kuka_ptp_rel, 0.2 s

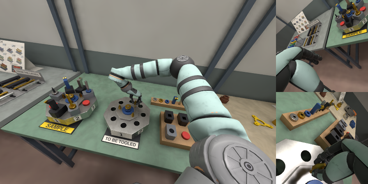R joints 104 63 -101 94 -127 137 -53, 465 -303 970, 0 0 -100, -66 -75 0, 8, tips 12 28 104, 20 49 106, 5 50 105. L joints 141 127 -77 141 153 -118 86, 270 330 1201, 0 0 -100, -100 0 0, 81, tips 13 10 103, 18 -89 104, 3 -90 105. Torso joints 231. Base. Head -36 31. Camera 140 -52 1368, 62 -50 -61, -58 -81 8

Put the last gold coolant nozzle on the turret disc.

R: PTP_REL {A1 -0.51, A2 0.20, A3 0.45, A4 0.80, A5 0.24, A6 0.04, A7 1.55}
R: GRIP(0.0)
